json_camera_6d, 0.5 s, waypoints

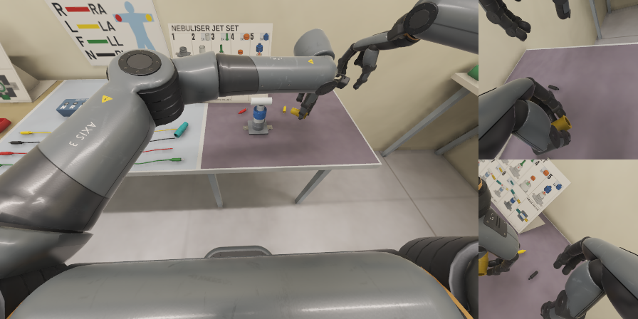R 343 -255 498, 1 56 83, -29 -79 54, 58, tips 17 10 123, 27 83 125, 6 84 125, -13 40 67. L 227 -165 563, -7 68 73, -56 58 -59, 19, tips 17 -28 124, 25 -63 125, 6 -64 124, -14 -42 56. Base. Camera 482, 0 -57 -82
{"right": {"position": [0.343, -0.255, 0.498], "rotation": [-0.958, 0.240, -0.159, -0.288, -0.789, 0.542], "gripper": 0.058, "thumb": [0.017, 0.010, 0.123], "index": [0.027, 0.083, 0.125], "middle": [0.006, 0.084, 0.125], "ring": [-0.013, 0.040, 0.067]}, "left": {"position": [0.227, -0.165, 0.563], "rotation": [0.823, 0.452, -0.344, -0.564, 0.578, -0.589], "gripper": 0.019, "thumb": [0.017, -0.028, 0.124], "index": [0.025, -0.063, 0.125], "middle": [0.006, -0.064, 0.124], "ring": [-0.014, -0.042, 0.056]}, "base": [0.000, 0.000, 0.000]}

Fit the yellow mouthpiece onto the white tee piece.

{"right": {"position": [0.343, -0.255, 0.498], "rotation": [-0.958, 0.240, -0.159, -0.288, -0.789, 0.542], "gripper": 0.057, "thumb": [0.016, 0.009, 0.123], "index": [0.027, 0.083, 0.125], "middle": [0.006, 0.084, 0.125], "ring": [-0.013, 0.040, 0.067]}, "left": {"position": [0.184, -0.213, 0.560], "rotation": [0.997, 0.027, -0.071, -0.071, 0.653, -0.754], "gripper": 0.005, "thumb": [0.017, -0.036, 0.121], "index": [0.025, -0.060, 0.124], "middle": [0.006, -0.059, 0.123], "ring": [-0.013, -0.042, 0.057]}, "base": [0.000, 0.000, 0.000]}
